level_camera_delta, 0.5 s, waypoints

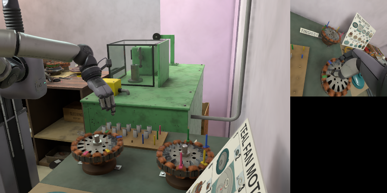R -124 289 761, 12 98 13, 54 5 -84, 15, tips 13 20 105, 13 58 105, 5 37 62, -8 33 55. Base. Camera 449, -1 31 95, 100 3 0

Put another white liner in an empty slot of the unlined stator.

R524567606496579499500t500500500i499500501m500500500r500500500 B500500500
